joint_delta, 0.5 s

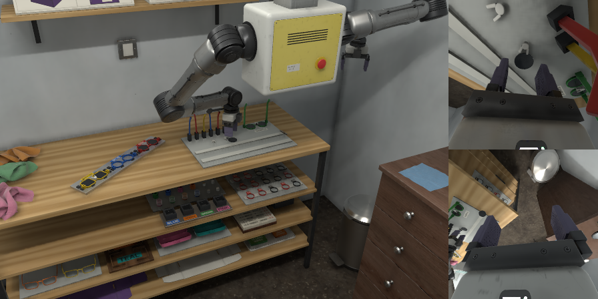R joints 53 111 -79 129 85 -64 56, 241 -520 306, 0 0 -100, -57 -82 0, 94. L joints 34 29 -82 109 38 -87 123, 322 74 57, 0 0 -100, 71 -71 0, 51. Torso joints 498. Base. Camera -1198 810 959, 78 -36 -51, -42 -91 0

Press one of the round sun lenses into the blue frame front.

R500500500500501500500500 L498497501484498512491500 B500500500
